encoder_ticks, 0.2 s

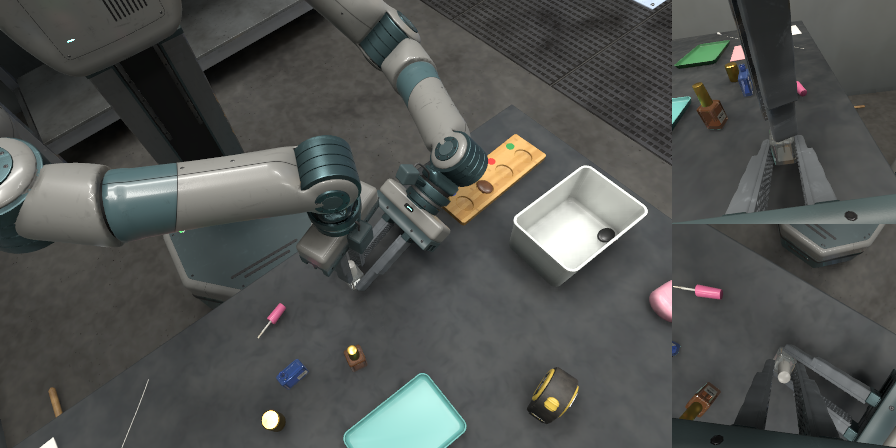R joints 84 -6 -97 64 -93 81 46, 635 141 68, 0 0 -100, -42 91 0, 24. L joints 29 32 -27 83 95 -73 110, 634 147 19, 10 -86 -50, -99 -11 0, 27. Torso joints 720. Camera 920 53 724, -49 14 -86, 50 85 -14
2998,1982,939,2780,989,2969,2569,24,2384,2413,1746,2995,3129,1217,3304,27,720

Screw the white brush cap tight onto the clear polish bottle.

3002,1982,933,2781,995,2967,2149,24,2384,2413,1746,2995,3129,1217,3304,22,720
